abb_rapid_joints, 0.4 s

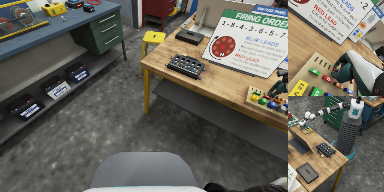R joints 27 60 66 43 -65 17, 465 -709 38, 0 0 -100, 80 -59 0, 6, tips 15 32 124, 15 61 126, 7 44 66, -9 40 58, -21 41 53. Torso joints 301. Base. Camera 101 -8 531, 59 0 -81, -1 -100 0
MoveAbsJ [27.5,60.0,66.1,43.3,-64.5,16.9], vmax, fine, tool0;
g_MoveTo 5.6;
Set_thumb [15.1,31.9,123.9];
Set_index [15.4,60.9,125.9];
Set_middle [6.6,44.2,65.6];
Set_ring [-9.4,40.1,57.9];
Set_little [-21.3,40.5,52.7];
Set_torso [300.8];
Set_base [0.0,0.0,0.0];

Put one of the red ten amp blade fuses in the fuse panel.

MoveAbsJ [28.5,61.0,67.2,43.9,-66.6,17.1], vmax, fine, tool0;
g_MoveTo 0.0;
Set_thumb [16.1,44.2,120.3];
Set_index [17.6,48.1,121.7];
Set_middle [6.6,45.2,62.4];
Set_ring [-10.4,41.0,56.9];
Set_little [-21.4,41.8,51.0];
